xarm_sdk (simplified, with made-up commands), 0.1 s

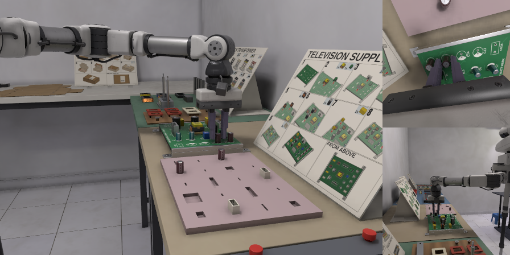R 740 203 46, 0 0 -100, -98 -21 0, 20. Base. Camera 659 -623 279, 1 97 -25, 100 -1 0
arm.set_servo_cartesian([739.9, 202.7, 45.7, -180.0, -0.1, -78.1])
arm.set_gripper_position(154)
base.move(0.0, 0.0, 0.0)

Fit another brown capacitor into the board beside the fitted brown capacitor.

arm.set_servo_cartesian([740.1, 202.6, 45.3, -180.1, -0.2, -78.1])
arm.set_gripper_position(227)
base.move(0.0, 0.1, 0.0)
